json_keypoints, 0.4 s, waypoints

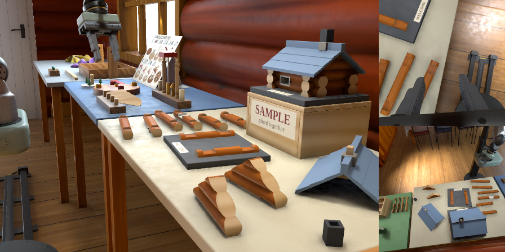R 357 -255 232, 10 -42 -90, -96 -29 3, 48. Base. Camera 119 -1352 317, 39 88 -25, 91 -41 1
{"arm": {"points": [345.3, -203.7, 340.0, 389.5, -244.9, 230.9, 324.4, -264.3, 233.0]}, "base": [0.0, 0.0, 0.000]}

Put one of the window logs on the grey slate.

{"arm": {"points": [510.1, -128.1, 273.6, 541.5, -218.2, 193.2, 473.5, -216.5, 193.6]}, "base": [0.0, -0.2, 0.000]}
